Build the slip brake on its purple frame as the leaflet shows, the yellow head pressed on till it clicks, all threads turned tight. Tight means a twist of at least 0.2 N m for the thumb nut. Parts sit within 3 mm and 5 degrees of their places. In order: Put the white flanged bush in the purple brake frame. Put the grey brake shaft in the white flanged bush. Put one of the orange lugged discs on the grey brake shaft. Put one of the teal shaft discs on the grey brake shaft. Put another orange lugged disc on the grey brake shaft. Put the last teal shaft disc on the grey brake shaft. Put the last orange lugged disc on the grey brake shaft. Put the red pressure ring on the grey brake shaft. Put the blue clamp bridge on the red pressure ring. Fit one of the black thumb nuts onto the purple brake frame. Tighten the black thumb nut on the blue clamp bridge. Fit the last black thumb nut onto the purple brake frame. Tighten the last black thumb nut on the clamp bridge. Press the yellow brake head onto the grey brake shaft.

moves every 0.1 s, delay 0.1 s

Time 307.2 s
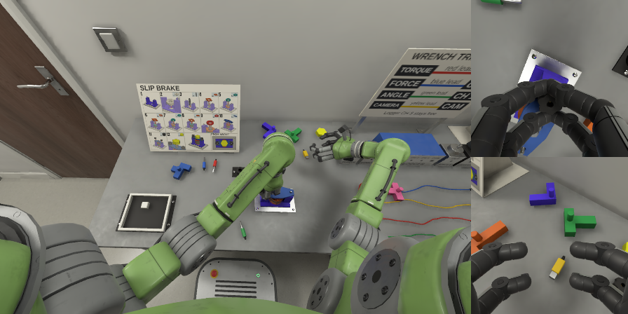C557 R582660369447562557574500568040t519472630i518527630m482528630r482473631e569622271 L526665321500600500473500596000t519501645i518495645m482498645r482505646e472620269 E502557

L499498499500553500500
L499498499501553500500
L499498499501552500500
L499498499500545500500t499498498i500508495m500506496r500491495e501501501
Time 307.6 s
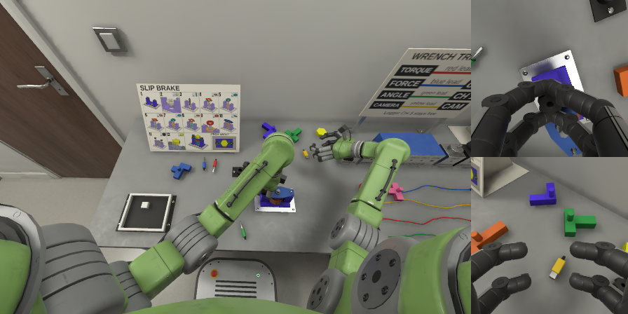C557 R582660369447562557574500568040t519472630i518527630m482528630r482473631e569622271 L526665321500600499550500586000t519501645i518495646m482498645r482505646e472623270 E502557

L499498499500535500500t499508501i500497499m500494500r500502499
L499498499500520499500t499515502i500489501m500486502r500510501
L499499499500505499500t499515502i500488502m500485502r500512501
L499499499500487500500t499512502i500489502m500486502r500512501
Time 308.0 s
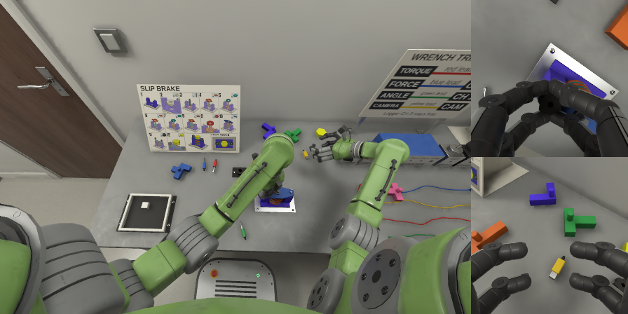C557 R582661369447562557574500568040t519472630i518527630m482528630r482473631e569622271 L526665321500600499587500550000t519507645i518492645m482494645r482508645e473625270 E502557

L499500499500472501500t500504501i500494501m500493501r500505501
L499500499500459500500t500499500i500499500m500499500r500501500
L499500499500450500500i500501500r500499500
L499500499500446500500m500502500
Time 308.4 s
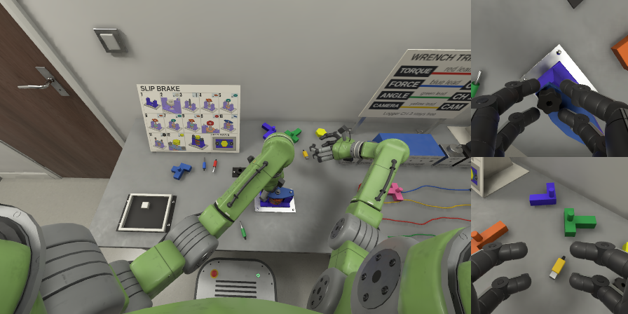C557 R582661369447562557574500568040t519472630i518527630m482528630r482473631e569622271 L526665322500600500563500578020t518518647i518482647m482482647r482518647e472623270 E502557

L499499499500446500500
L498499499500447500500
L498499499500447500500
L499500499500446500500
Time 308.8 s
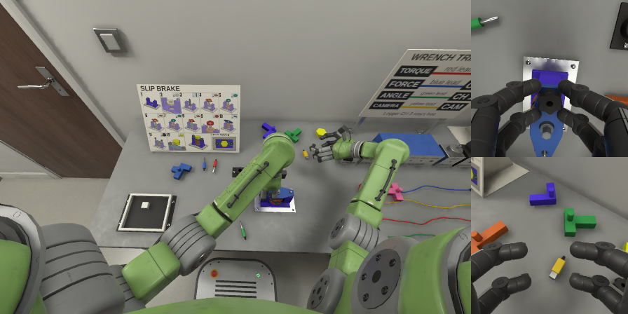C557 R582661369447562557574500568040t519472630i518527630m482528630r482473631e569622271 L526665322500600500487500599017t518516647i518483647m482483647r482517647e472618269 E502557

L500500499500446500500
L499499499499446500500
L499499499499446500500
L499499499500446500500e500494500
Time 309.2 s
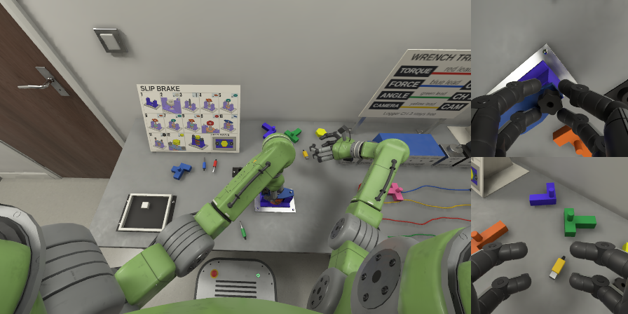C557 R582661369447562557574500568040t519472630i518527630m482528630r482473631e569622271 L526665321500600499419501559017t518516647i518483647m482484647r482517647e471614268 E502557

L499499499500446500500
L499500499500446500500e500496500
L499499499500446500500
L499499499500446500500e500496500
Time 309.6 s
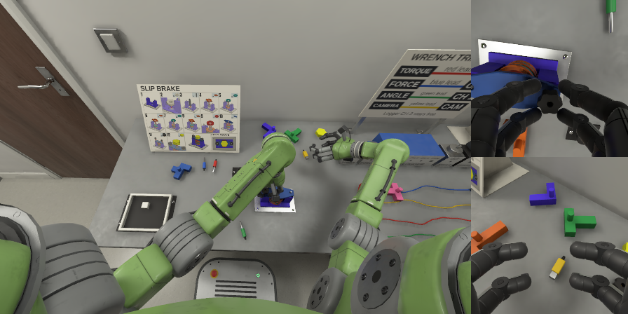C557 R582661369447562557574500568040t519472630i518527630m482528630r482473631e569622271 L526665322500600500402500482017t518516647i518483647m482484647r482517647e471611268 E502557

L499499499500447500500e501499501
L499499499500447500500e501500501
L499499499500446500500e501501501
L499499499500446500500
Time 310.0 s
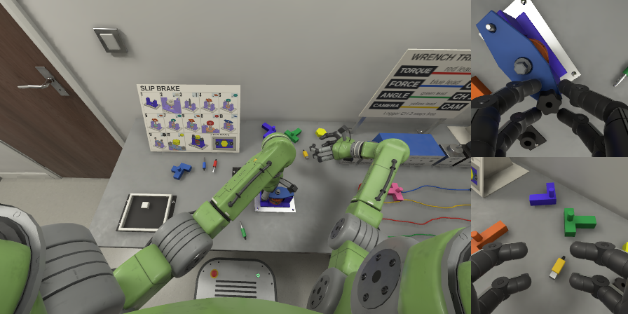C557 R582661369447562557574500568040t519472630i518527630m482528630r482473631e569622271 L526665321500600500445500417017t518516647i518483647m482484647r482517647e471610268 E502557

Re500499501 L499499499500446500500e500501501
L499499499500446500500
Re500499501 L499500499500446500500e501501501
L499500499500446500500
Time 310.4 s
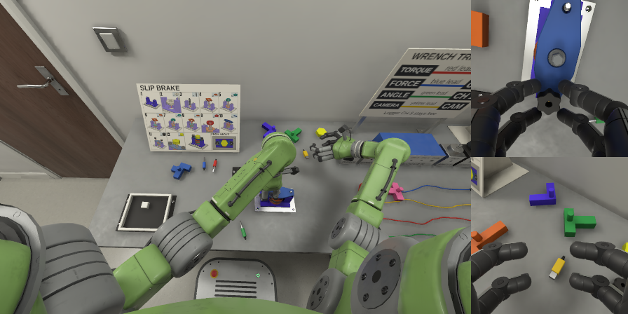C557 R582660369447562557574500568040t519472630i518527630m482528630r482473631e569621271 L526664321500600499522499403017t518516647i518483647m482484647r482517647e471609268 E502557

L499499499500448500500t500497500i500503500m500503500r500497500
L499499499500455500500t500495500i500505500m500506500r500495500
L499500499500465500500t500495500i500505500r500495500
L499500499500480500500t500495500i500505500m500506500r500495500
